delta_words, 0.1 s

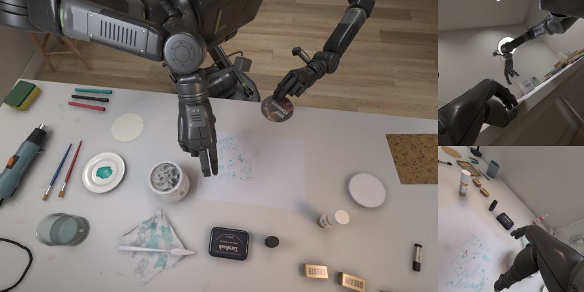R -44 497 215, 0 100 -2, 10 -2 -99, 96, tips 15 -12 123, 24 106 124, 6 106 125, -10 40 66, -21 39 59. L 167 627 446, -64 50 -58, 37 87 33, 2, tips 15 -38 123, 24 -54 125, 6 -55 125, -10 -40 58, -21 -40 53. Camera 1381, -4 91 40, 100 4 0

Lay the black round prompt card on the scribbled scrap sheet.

R right 0t500500500i499499500m500500500r500500500l500501500 L up 9 tipaway 0 close 1t501492497i498505498m500504498r500499499l500499499
